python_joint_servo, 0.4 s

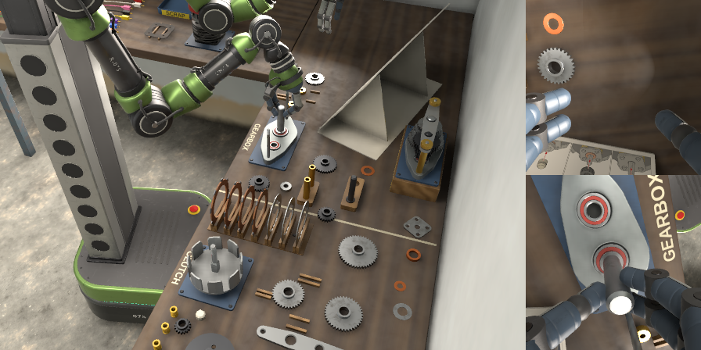R joints -28 9 112 -28 -97 -135, 493 -47 918, -7 5 -100, -90 43 9, 9, tips 0 -12 145, 12 14 146, -12 13 147. L joints 4 26 97 -35 -99 -132, 619 316 978, 0 0 -100, 42 91 0, 67, tips 0 43 145, 12 -42 147, -12 -42 147. Torso joints 624. Base. Camera 548 -1189 1863, -7 69 -72, 100 9 -1
right.servo_j([-0.489, 0.162, 1.955, -0.480, -1.696, -2.362])
right.gripper.move(0.009)
right.move_thumb(0.000, -0.012, 0.145)
right.move_index(0.012, 0.014, 0.146)
right.move_middle(-0.012, 0.013, 0.147)
left.servo_j([0.062, 0.458, 1.694, -0.608, -1.734, -2.296])
left.gripper.move(0.067)
left.move_thumb(0.000, 0.043, 0.145)
left.move_index(0.012, -0.042, 0.147)
left.move_middle(-0.012, -0.042, 0.147)
torso.move(0.624)
base.move(0.000, 0.000, 0.000)

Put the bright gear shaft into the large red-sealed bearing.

right.servo_j([-0.488, 0.160, 1.952, -0.476, -1.689, -2.367])
right.gripper.move(0.008)
right.move_thumb(0.000, -0.014, 0.145)
right.move_middle(-0.012, 0.014, 0.147)
left.servo_j([0.062, 0.459, 1.693, -0.608, -1.734, -2.296])
